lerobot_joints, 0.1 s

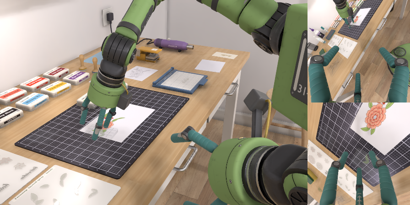R joints -49 129 27 113 -100 55 126, 486 -348 62, 27 -21 -94, -91 -38 -17, 59. L joints 32 38 -19 131 -91 78 -23, 392 41 189, 13 -85 -52, -99 -12 -6, 102. Torso joints 619. Camera 590 402 500, -30 -84 -44, -94 33 1
{"right_j1.pos": -48.9, "right_j2.pos": 128.7, "right_j3.pos": 27.1, "right_j4.pos": 113.4, "right_j5.pos": -100.2, "right_j6.pos": 55.3, "right_j7.pos": 126.5, "right_grip.pos": 58, "left_j1.pos": 31.7, "left_j2.pos": 38.4, "left_j3.pos": -19.0, "left_j4.pos": 131.1, "left_j5.pos": -90.7, "left_j6.pos": 77.8, "left_j7.pos": -23.1, "left_grip.pos": 100, "t1.pos": 619.1}

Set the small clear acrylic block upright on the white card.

{"right_j1.pos": -47.9, "right_j2.pos": 127.5, "right_j3.pos": 26.4, "right_j4.pos": 113.8, "right_j5.pos": -100.4, "right_j6.pos": 55.6, "right_j7.pos": 125.6, "right_grip.pos": 48, "left_j1.pos": 31.7, "left_j2.pos": 38.4, "left_j3.pos": -19.0, "left_j4.pos": 131.1, "left_j5.pos": -90.7, "left_j6.pos": 77.8, "left_j7.pos": -23.1, "left_grip.pos": 100, "t1.pos": 619.1}
